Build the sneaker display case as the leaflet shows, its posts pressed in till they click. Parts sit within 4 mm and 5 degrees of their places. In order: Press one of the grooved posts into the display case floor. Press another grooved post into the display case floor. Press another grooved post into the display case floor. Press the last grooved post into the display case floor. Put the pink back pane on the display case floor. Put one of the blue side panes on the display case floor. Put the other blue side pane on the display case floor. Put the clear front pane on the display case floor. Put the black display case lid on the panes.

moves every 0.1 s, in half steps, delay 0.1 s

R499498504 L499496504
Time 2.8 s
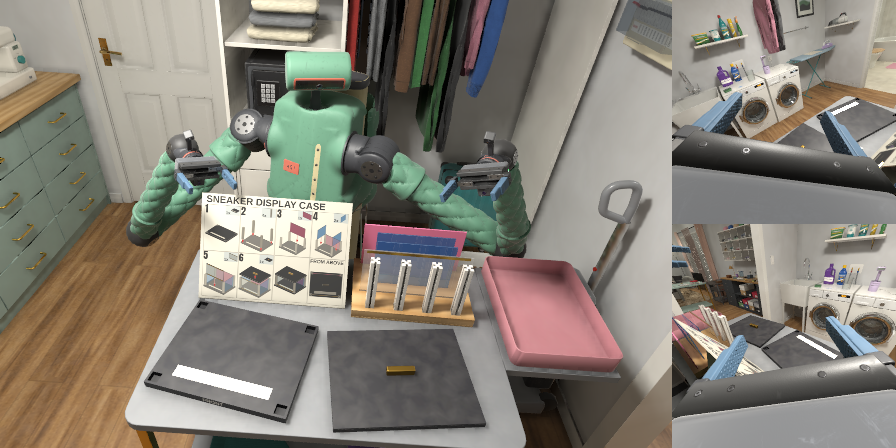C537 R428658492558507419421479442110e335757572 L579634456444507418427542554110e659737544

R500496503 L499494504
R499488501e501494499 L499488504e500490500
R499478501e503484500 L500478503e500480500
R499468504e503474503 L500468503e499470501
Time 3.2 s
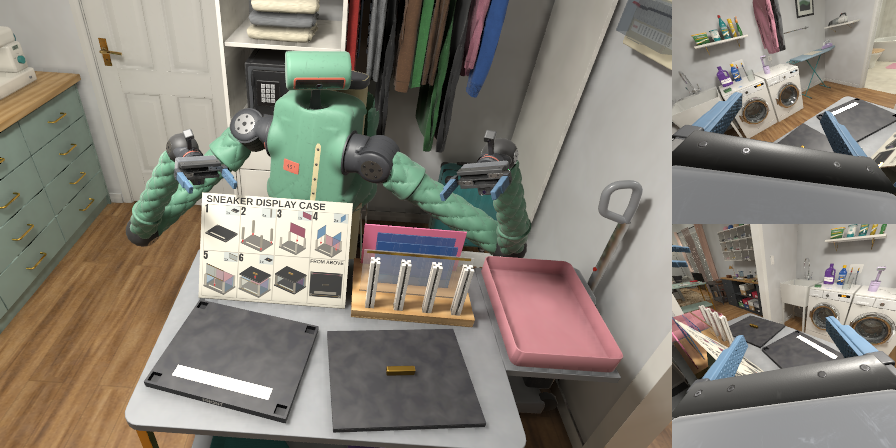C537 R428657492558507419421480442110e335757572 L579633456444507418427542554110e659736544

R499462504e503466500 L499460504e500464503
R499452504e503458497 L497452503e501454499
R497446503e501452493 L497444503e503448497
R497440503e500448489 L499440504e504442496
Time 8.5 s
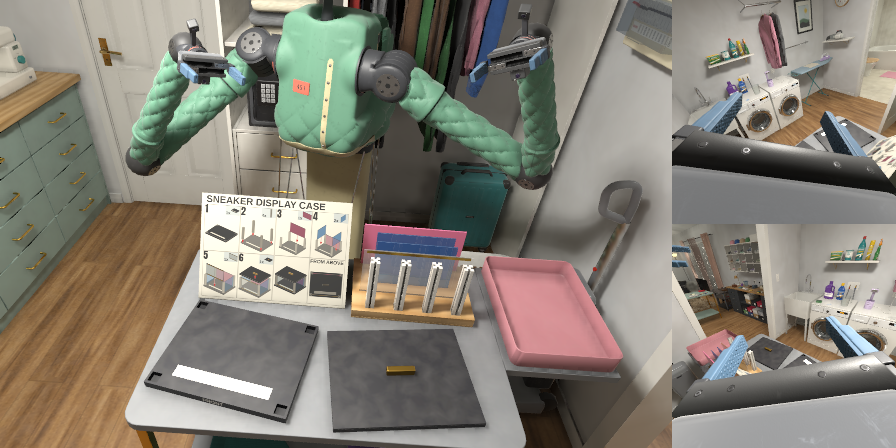C537 R435593510558507419421480442110e342692591 L586569474444507418427542554110e667672563

L489500500
L484502496504502501500e497496486
L482506493504504501500e496498487
L479508493507504501500e496498485
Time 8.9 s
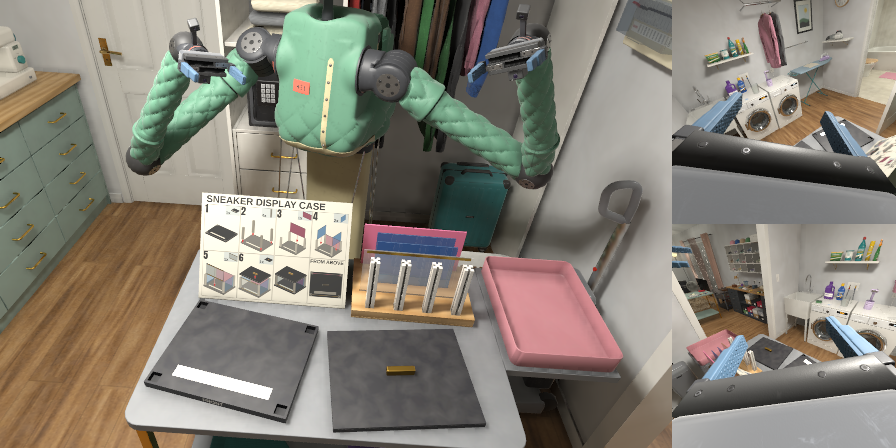C537 R435593511558507419421479442110e342692591 L585570474443508418427541555110e666671562

L476508493507504501500e496496482
L470510493509504503500e495496479
L466512492509504503500e495494479
L463512489510504504500e494492477
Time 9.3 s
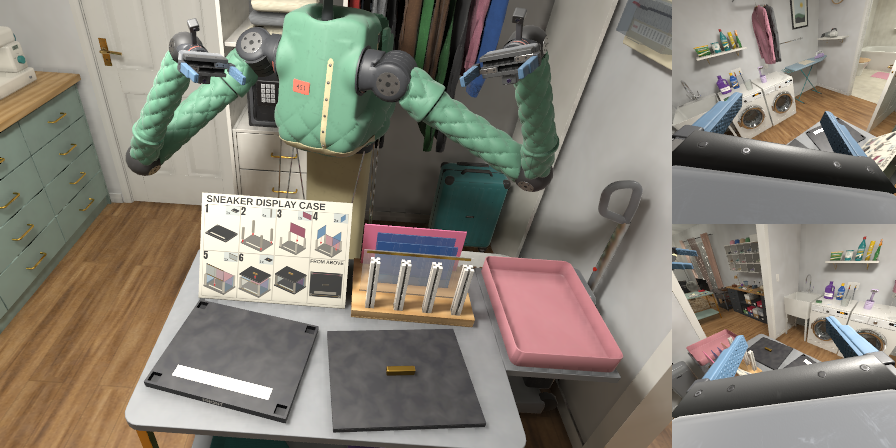C537 R435593510558507419421480442110e342692591 L580573471441512420428536559110e665671558

L459516488511504503500e493492473
L456518488514504503500e493490470
R499498504 L455520489514504503500e491490469
L452520489514504503500e491488469
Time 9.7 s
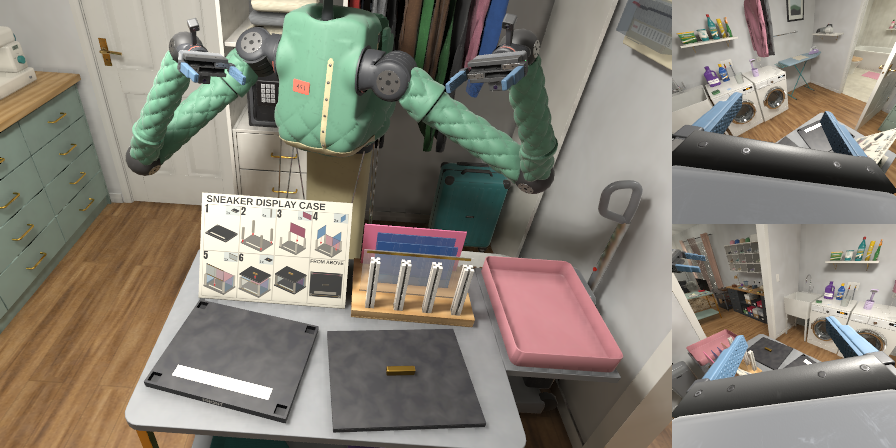C537 R435593510558507419421480442110e342692591 L572577468438517423429530564110e664670553

L449522489514504503500e491488469
L446524489516504501500e491484466
L445526491517504503500e490484465
L443526492518504501500e491482463
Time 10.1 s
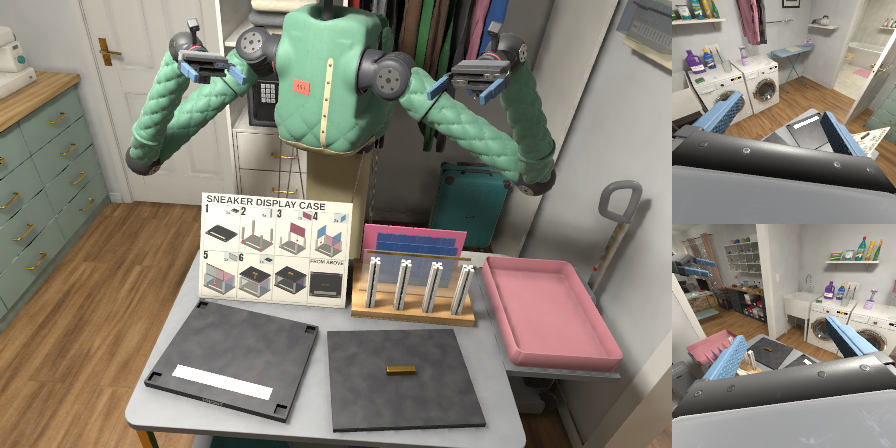C537 R435593510558507419421480442110e342692591 L561582465436524427430521568110e662667546

L440528492518504501500e490480465
L442530494518502498500e490478465
L443532495518502498500e490478465
L442534497518500498500e490476465
